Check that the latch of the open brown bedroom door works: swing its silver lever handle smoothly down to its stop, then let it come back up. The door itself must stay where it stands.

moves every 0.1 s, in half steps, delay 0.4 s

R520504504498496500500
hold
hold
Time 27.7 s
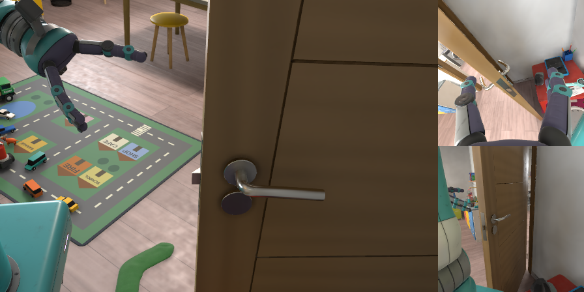C535 R467567375587531461451540423106t500437622i510562623m490562623e423523329

R518502506
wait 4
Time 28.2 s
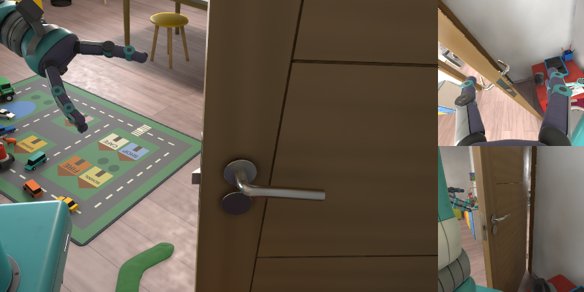C535 R469566374586530458449540424106t500437622i510562623m490562623e423523330

hold
hold
hold
hold
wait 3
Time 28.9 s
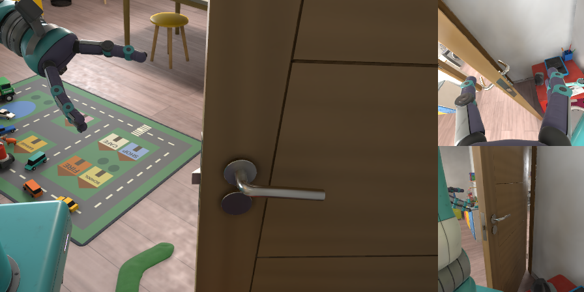C535 R468566374586530458449540424106t500437622i510562623m490562623e423523330

hold
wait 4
R522506506502498498500t500508500i500492500m500492500
R525512508510500497500t500512500i500488500m500488500
R529518511518506496500t500511500i500489500m500489500
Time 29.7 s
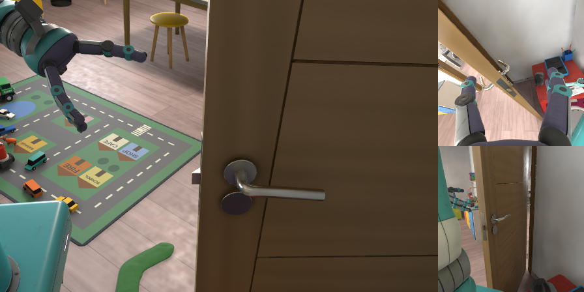C535 R469566374586530458449540424106t500437622i510562623m490562623e423523330

R531520511527510494500t500509499i500490499m500490499
R531524511531512493500t500507499i500490499m500490499
R530526507533512493500t500506500i500489500m500489500
R530526503533512495500t500506500i500488500m500488500
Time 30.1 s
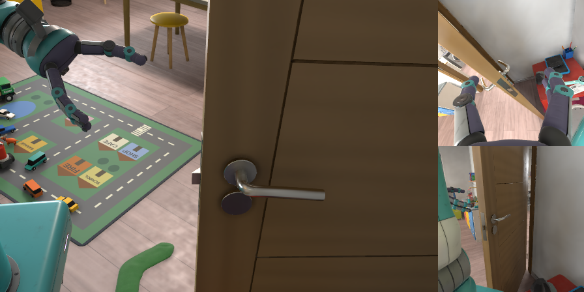C535 R469568375585532458448545428093t500446623i510553624m490553624e423523331

R530526501534512497500t500507500i500488500m500488500
R530526497534512497500t500507500i500488500m500488500
R531526495534510497500t500508500i500488500m500488500
R531526493534510499500t500508500i500493500m500493500
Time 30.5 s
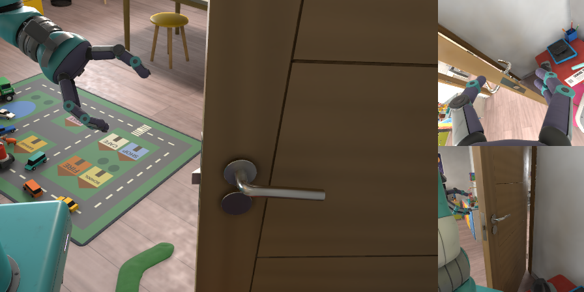C535 R472572376582538456443564448073t500454622i510541623m490541623e423523334

R531526491534510499500t500508500i500495500m500495500
R531526489534510501500t500510500i500496500m500496500
R533526489536510503500t500503500i500499500m500499500
R536524483536512503500t500509498i500491498m500491498
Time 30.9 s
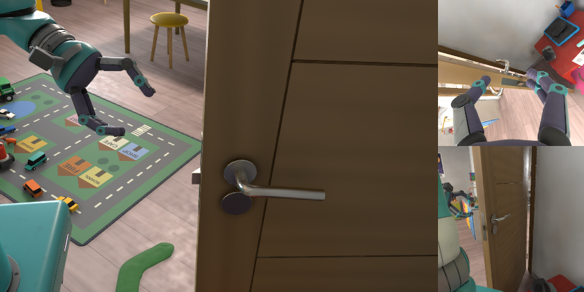C535 R475577374578546458440576474051t500462622i510527623m490527623e422523333

R540524479536512503500t500504500i500499500m500499500
R542524476536512503500t500505500
R547524470536514503500t500509498i500495499m500495499
R549522464536514505500t500502500i500501500m500501500
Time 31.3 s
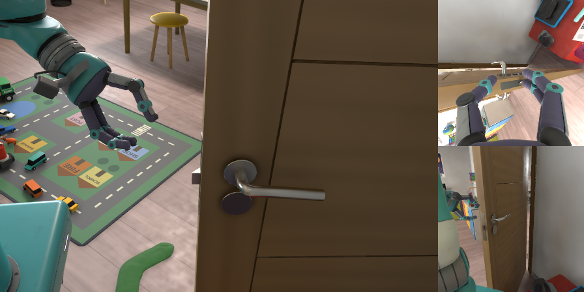C535 R478582371573557462439579502039t500471622i510524623m490524623e420523329

R554520461536516505500
R556518457536518505500
R556516453536518505500
R557514451534520507500
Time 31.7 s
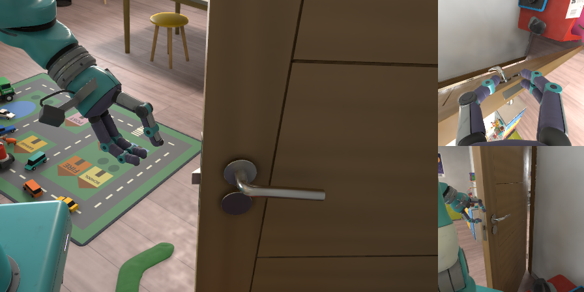C535 R481586366568567470439574530026t500479621i510519622m490519622e415524325

R555514449533522509500
R553516448533524511500
R547514450531524515500
R544512460529520517500
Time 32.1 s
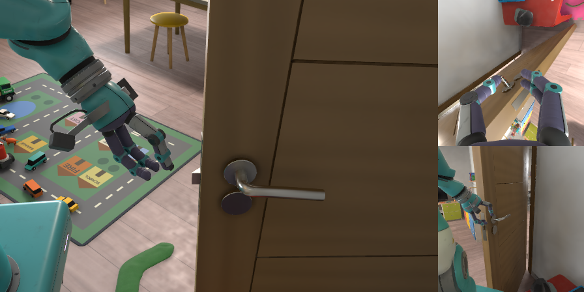C535 R486590361561577481441560554030t500477622i510522623m490522623e410525327

R547510470527516516500
R548508478526514518500
R551506486524512518500
R555502493525512516500
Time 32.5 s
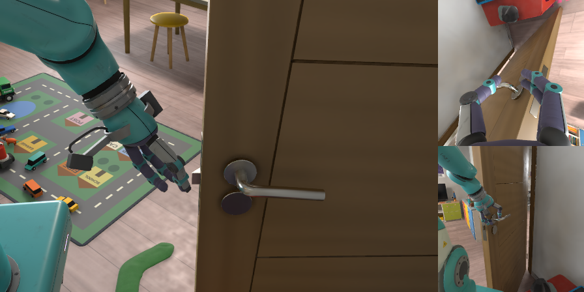C535 R493592356553585492446540574030t500477622i510522623m490522623e414524334

R558498499525514516500
R564494506525518516500
R569492510523522516500
R573488516523526516500
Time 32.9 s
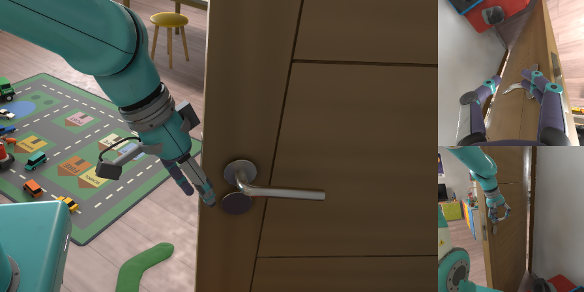C535 R503592354543590504457517589030t500477622i510522623m490522623e426523337

R574486521521526516500
R572484522517524514500
R566484524513522511500
R550488521509516509500
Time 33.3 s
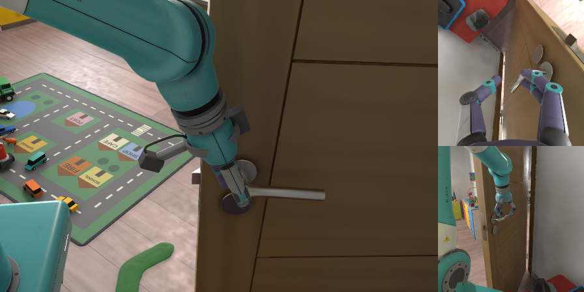C535 R516590355535593515473495596030t500477622i510522623m490522623e443526337

R535492513506510505500
R520496506
R512500501502502500500
R508502501
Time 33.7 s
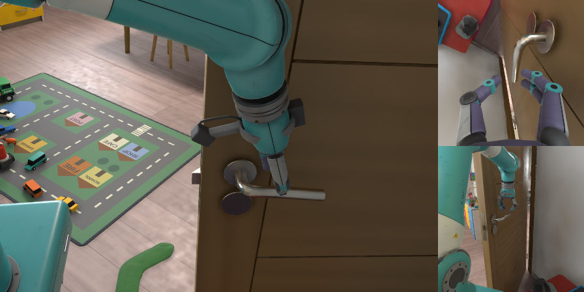C535 R529587360528594520491481598030t500477622i510522623m490522623e456531338

hold
hold
hold
R510502499
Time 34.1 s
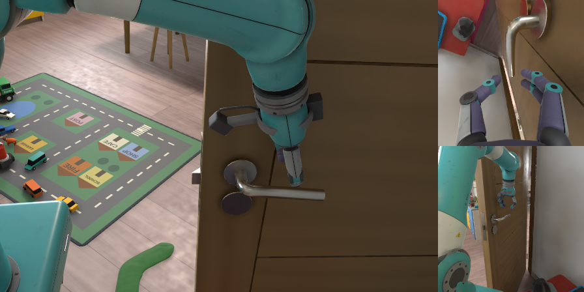C535 R531586361528593522495479598030t500477622i510522623m490522623e458531338

R512502499
hold
R508502499
hold
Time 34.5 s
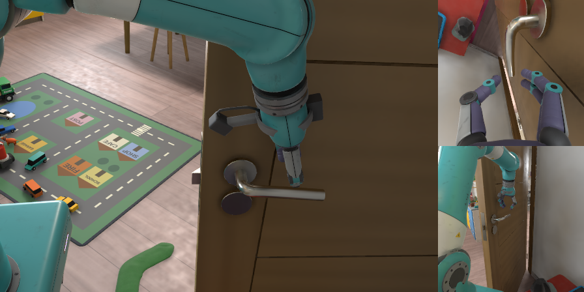C535 R531586361529593522494479598030t500477622i510522623m490522623e458531338

hold
R508502501
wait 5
R516514503
R525528508
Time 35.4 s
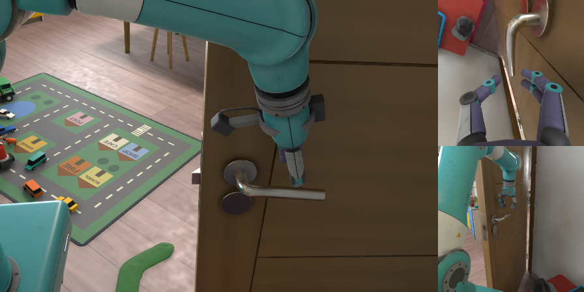C535 R532586361529593522494479598030t500477622i510522623m490522623e458532338

R533540511
R535548513498500502500
R531546513
R525538510t500503500i500497500m500497500
R518526506t500504500i500496500m500496500
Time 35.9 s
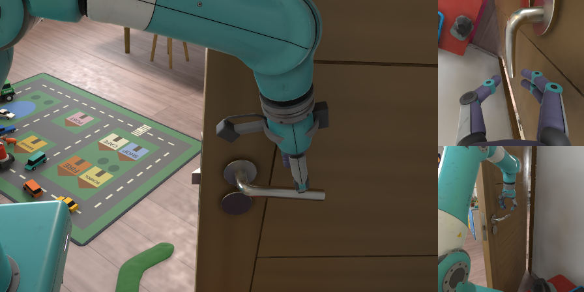C535 R535591363528593522494479598030t500477622i510522623m490522623e462534338

R512516503t500504500i500496500m500496500
Rt500504500i500496500m500496500
Rt500504500i500496500m500496500
Rt500504500i500496500m500496500
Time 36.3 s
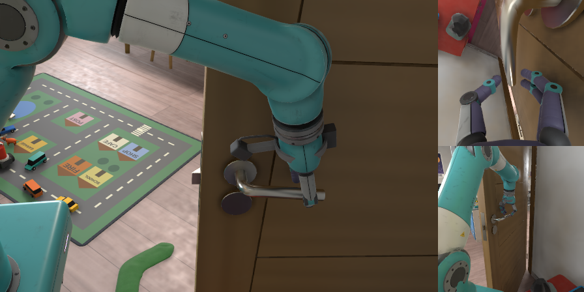C535 R539599365528594521495480598026t500479622i510520623m490520623e467537340

Rt500504500i500496500m500496500
Rt500504500i500496500m500496500
Rt500499500i500498500m500496500
Ri500501500m500496500
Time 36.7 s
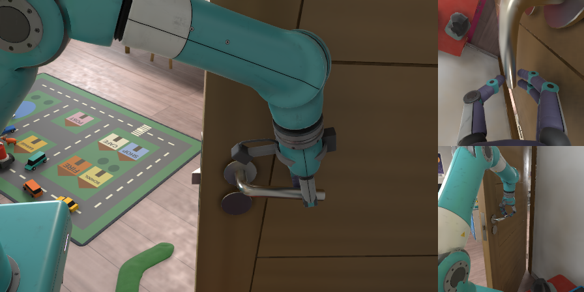C535 R539600365528594521494480598016t500484622i510515623m490515623e467537340

Rt500502500i500499500m500499500
Rt500517493i500488496m500490496
R508506499500500504500t500528484i500478490m500480490
R508512501499500508500t500533477i500473485m500475485
R508520501499500512500t500529481i500473485
R508530499498500518500t500512492i500480489m500489494
R507534495498500522500t500506497i500485492m500493497
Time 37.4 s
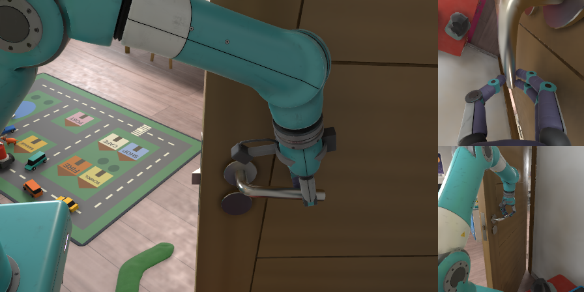C535 R539600365528594521494479598011t500487622i510513623m490511622e467537340

R506536497498500524500t500508496i500485493m500491498
R506532499496500520500t500506498i500488495m500493498
R506520497497500512500t500488510i500508505m500511507
Rt500499504i500499500m500502501
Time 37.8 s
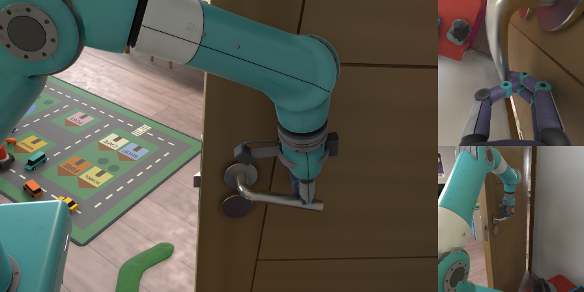C535 R539603365519596521496479598000t500508611i510501617m490496615e472541340

Rt500509496i500488493m500491495
R508500499t500512493i500481490m500485492
Rt500513492i500479489m500483491
Rt500516489i500479488m500482490
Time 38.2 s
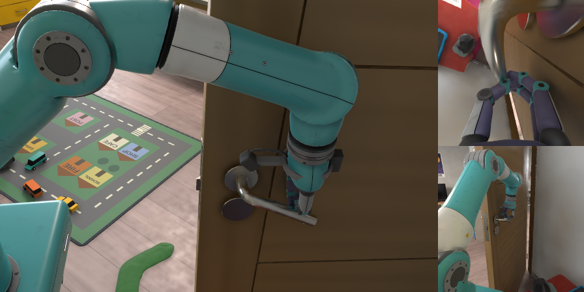C535 R538608365509598520499480598000t500508614i510503621m490499619e476545341

Rt500516488
Ri500481488m500483490
R510506495t500515487
hold
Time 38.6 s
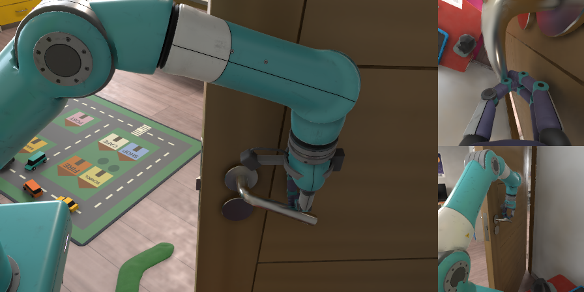C535 R538607365509598520499480598000t500511614i510500620m490497618e476545341

Rm500483489
hold
hold
hold
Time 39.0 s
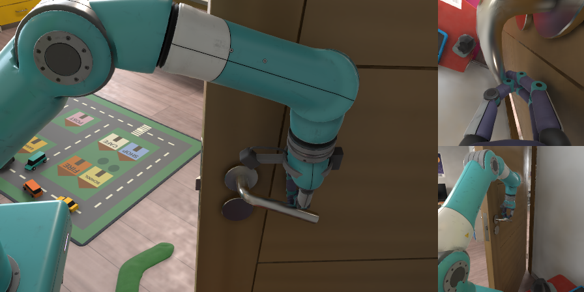C535 R538607366509598520498480598000t500514614i510498619m490497618e476545341

hold
hold
Rt500513488
Rt500511490i500484490m500485491
Rt500507495i500488493m500489494
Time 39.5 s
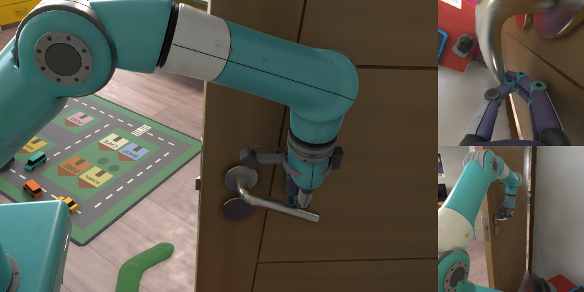C535 R538607366509598520498480598000t500515614i510498619m490497618e476545341

Rt500502499i500493496m500494497
Rt500497502i500497499m500498499
Rt500506494i500489493m500490494
Rt500514486i500481487m500482488
hold
Ri500481488m500482489
R509506493i500482489m500483490
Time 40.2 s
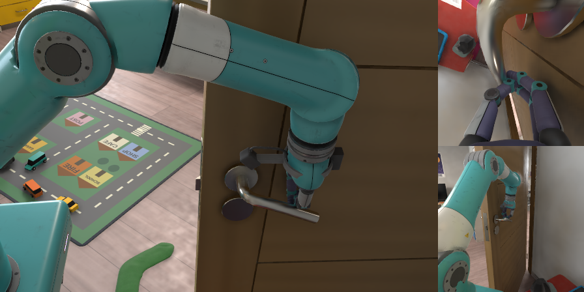C535 R538607365509598520499480598000t500514615i510500620m490498619e476545341

hold
Rt500513488
hold
hold
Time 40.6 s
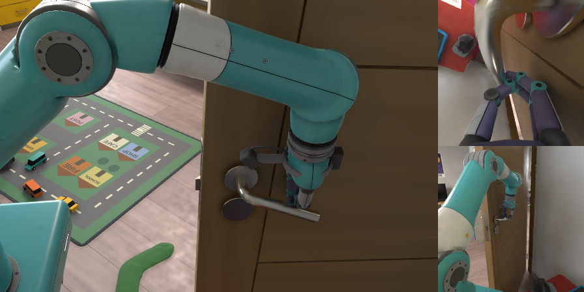C535 R538607366509598520498480598000t500515613i510498619m490497618e476545341

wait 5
Rt500513487
hold
hold
Rt500511490i500484490m500485491
Rt500512489i500483489m500484490
Rt500513488m500483490
hold
hold
Rt500513487i500482489m500483489
hold
hold
Ri500482488
Rt500513487
hold
Rt500508493i500487491m500487492
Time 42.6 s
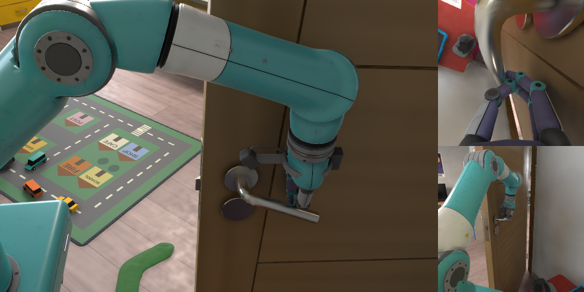C535 R538607366509598520498480598000t500515614i510498619m490496619e476545341

Rt500503498i500491494m500492495
Rt500498502i500496497m500497498
Rt500509493i500487491m500488492
Rt500514487i500482487m500483488
Ri500482488
Rt500513487i500482489m500482490
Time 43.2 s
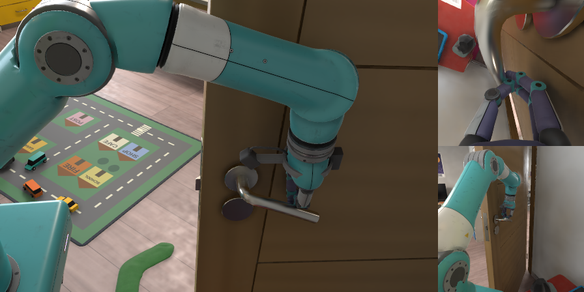C535 R538607366509598520498480598000t500514615i510498619m490497619e476545341

hold
Rm500483490
Ri500482489
Rm500483489
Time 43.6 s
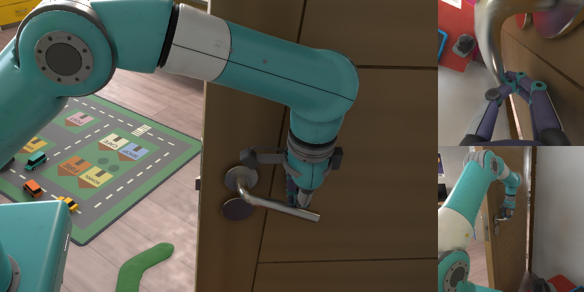C535 R538607366509598520498480598000t500516614i510498618m490497618e476545341

hold
Rt500511490i500484490m500485491
Rt500506496i500489493m500490494
Rt500501500i500494496m500494497
Rt500496503i500499498m500499499
R511504493500500500500t500506494i500489492m500489493
R511496493500500498500t500514486i500481487m500482488
R511486493500500496500t500513487
R511476493501500494500i500482489
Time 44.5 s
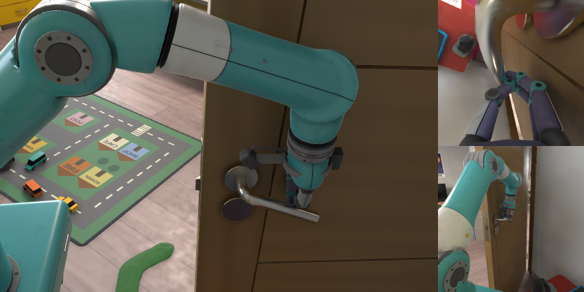C535 R538607366509598520498480598000t500514615i510499619m490498619e476545341

R509468489501500492500t500512488m500483490
R507464485499500490500
R506460482499500486500i500483489m500483490
R500458476501498484500t500502496i500491495m500492495
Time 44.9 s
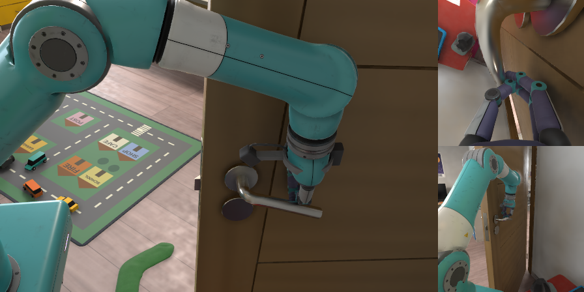C535 R538604366512597521497479598000t500516613i510497618m490497618e474543341

R494458471502498482500t500484505i500510502m500513503
R492468475501500488500t500465509i500525505m500522505
R492482479t500466509i500526505m500527505
R499494488i500523505
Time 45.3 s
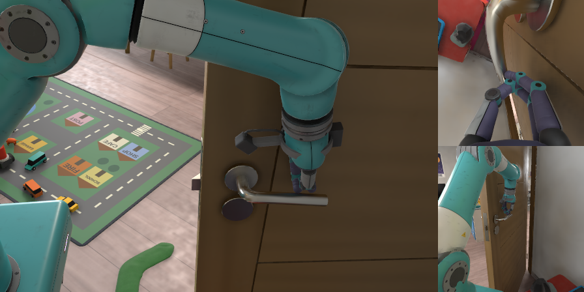C535 R538595363522595522494479598000t500514614i510495618m490494618e468538339

Rt500482504
Rt500493500m500507501
Rt500498498
Rt500498499
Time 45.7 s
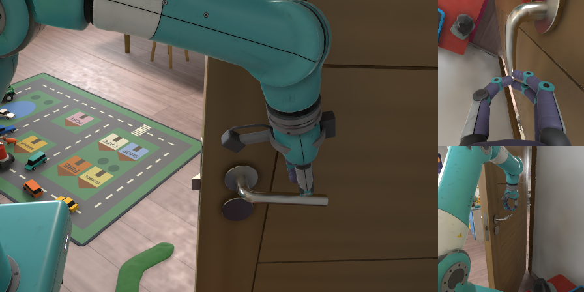C535 R535590358528593522493479597018t500484622i510517622m490516622e462534337

R510502499t500499500
R514510503
R519520508
R525532512
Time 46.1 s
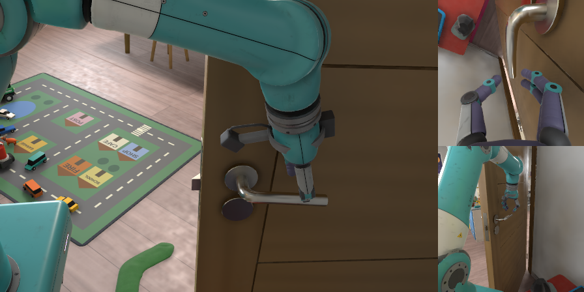C535 R535590359528593522493479597030t500478622i510522623m490522623e462534337

R527538514
R523536510
R517528508t500505500i500496500m500496500
R514516505t500513500i500488500m500488500
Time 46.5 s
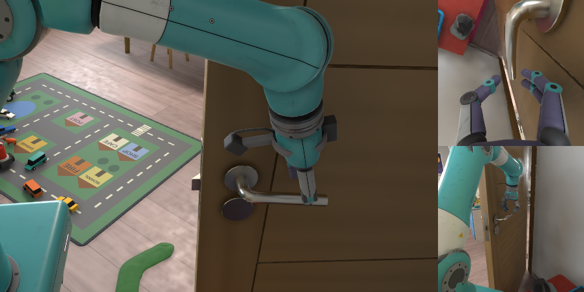C535 R537594360528593522493479598031t500477622i510522623m490522623e464535338

R510510503i500488500
Rt500504498i500496499m500497499
Rt500512494i500492496m500493497
Rt500519489i500485492m500487493
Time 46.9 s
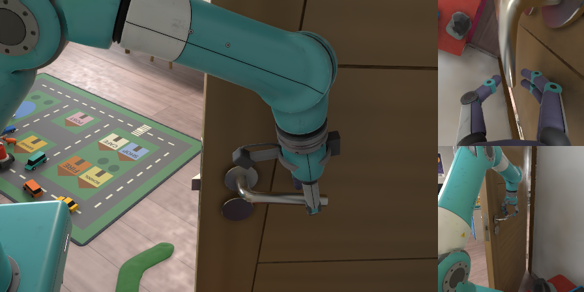C535 R539599362528593522493479598023t500481623i510519623m490519623e467537338

R508502499t500525485i500479489m500481491
Rt500524485i500477488m500482491
R508502503t500524486i500475488m500480491
R507504507i500479490m500486493
R506504505t500508496i500485493m500492497
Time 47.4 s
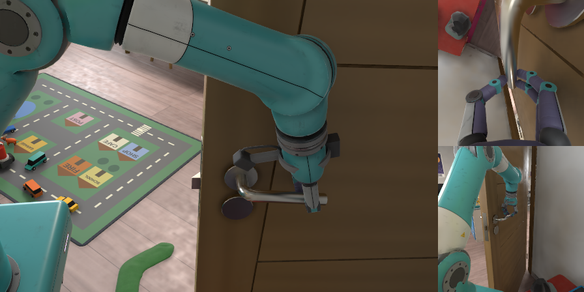C535 R539600362528593522493479598010t500489620i510514623m490512621e467537339

R506504505498502502500t500505498i500490496m500494498
R508504505t500506498i500490496m500493498
Rt500505499i500491497m500494498
Rt500503500i500493498m500495499
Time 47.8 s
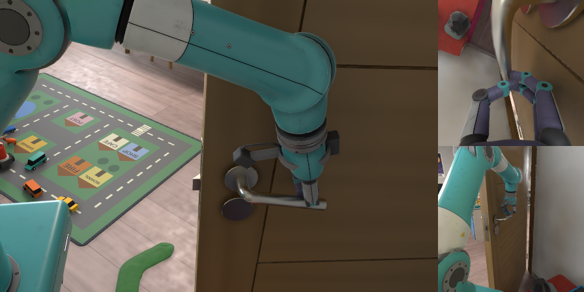C535 R539600364528593522493479597000t500504613i510504619m490502617e467537339

R506502497t500500501i500494498m500497499
Rt500501501m500495499
Rt500502500i500493497
R508504497i500492497
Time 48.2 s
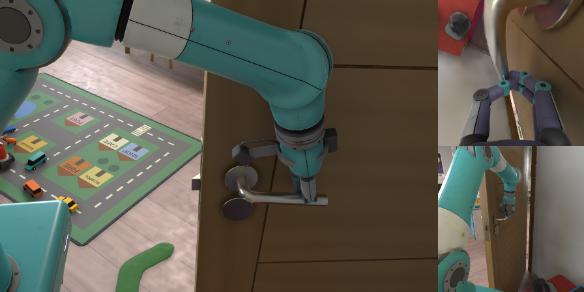C535 R539600364528594521494480598000t500504615i510504621m490503619e467537340

Rm500494498
Ri500492497
R508498497506500503500t500497502i500496499m500498500
R508490495512498503500t500495504i500498500m500500501
R511482493522496506500t500494504i500499500m500501501
R511474491529496509500
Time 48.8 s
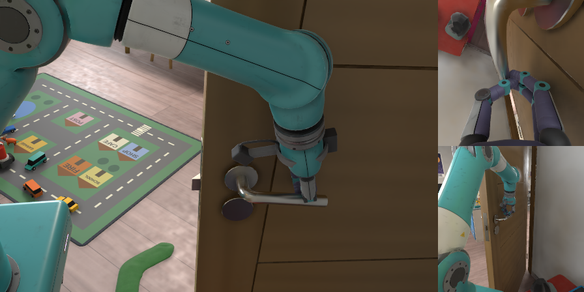C535 R539600364528594521494480598000t500504616i510504621m490503621e467537339

R513472487535496509500t500493503i500502500m500503501
R514476483538494507500t500484504i500510501m500512501
R516484479538494507500t500476504i500518501m500519501
R516488477537494509500t500478503i500518501m500518501
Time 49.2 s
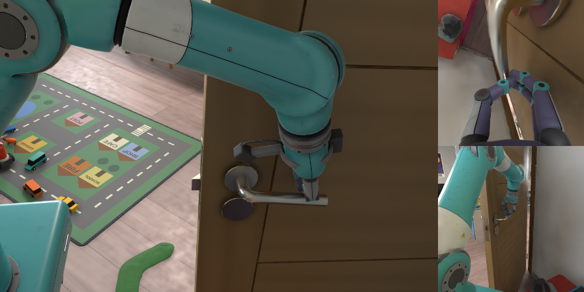C535 R539596363524590536493465593000t500501618i510505622m490504622e468538336

R516494475537494509500t500486500
R516500475537494509500
R520502474538494505500
R523502470538494503500t500499500
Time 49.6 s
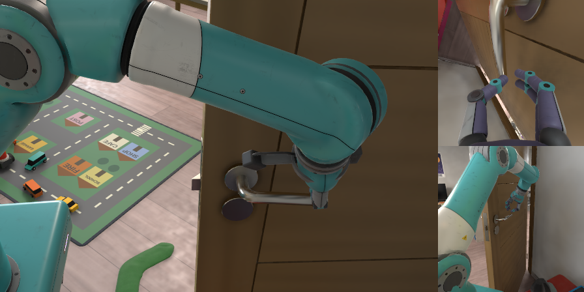C535 R540591360518578560492440580023t500481623i510518623m490519623e473543328

R525504470536494503500
R529504470534494501500
R533506473534494499500
R535508473532494497500
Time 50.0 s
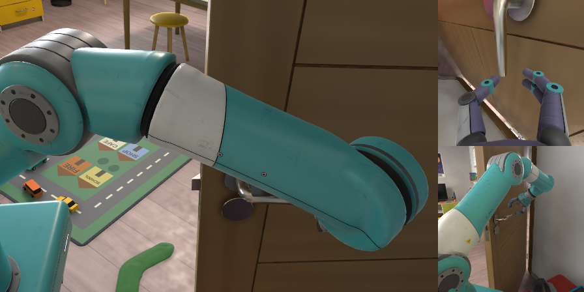C535 R540592355511559580493420560036t500474622i510525624m490524623e480551320

R536504475525494494500
R536496479517496491500
R535490485507498489500
hold
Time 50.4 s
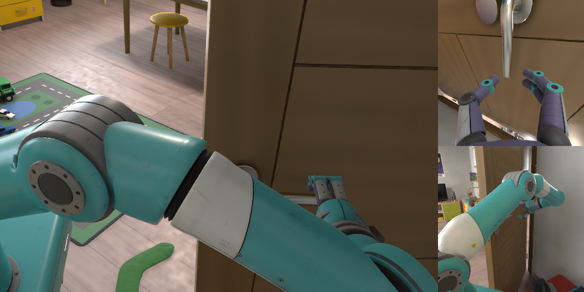C535 R540597351505535593497407536036t500474622i510525624m490524623e486564313

R535480487497498486500
hold
R535480485
hold
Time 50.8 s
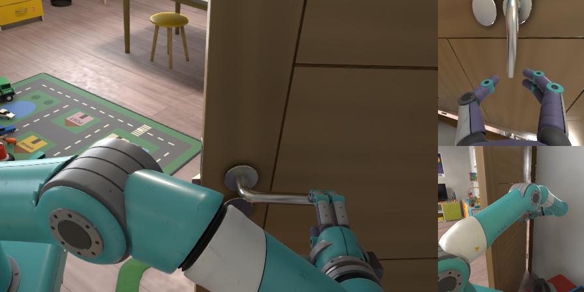C535 R541599351503526597498403526036t500474622i510525624m490524623e488569311

R535482495
R534484507495498488500
R532486521
R532488529495498490500t500501500i500497500m500498500
R530490527t500505500i500494500m500495500
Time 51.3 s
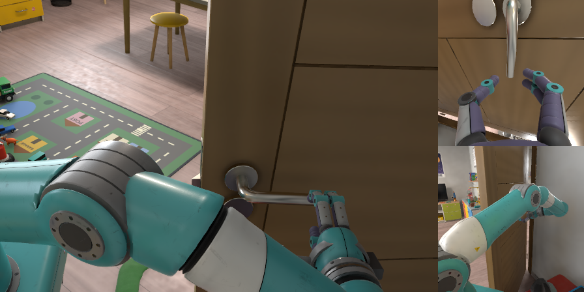C535 R540599351503525597498403525036t500474622i510525624m490524623e488570312

R530490521m500495500
R529488511497500490500t500505500i500494500m500495500
R530484503t500505500i500494500m500495500
R528484498t500505500i500494499m500495500
